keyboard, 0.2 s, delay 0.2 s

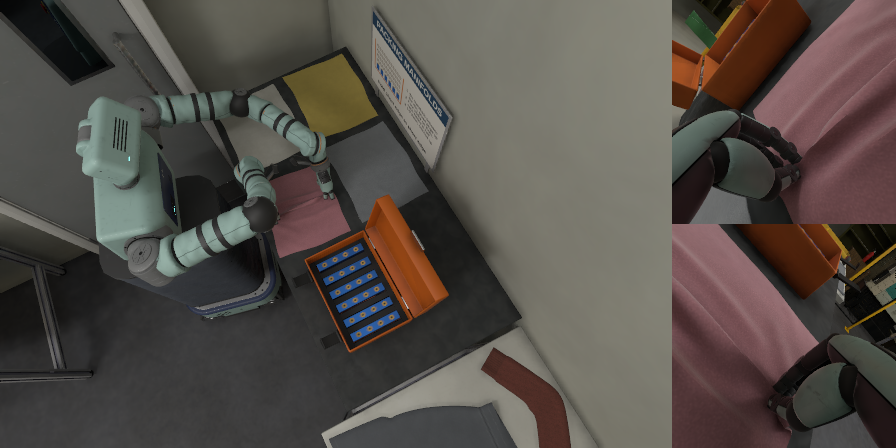R -298 1307 492, 1 100 -1, 40 -1 -92, 0, tips 12 37 102, 14 48 104, 4 49 104. L -124 1306 568, 1 100 -1, -41 1 91, 0, tips 14 -40 101, 22 -47 105, 4 -45 104. Base. Camera 1319, -7 94 33, 100 7 0

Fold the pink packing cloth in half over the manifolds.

R> r7 i1 middle 0 -1 0 L> r8 index 0 2 -1
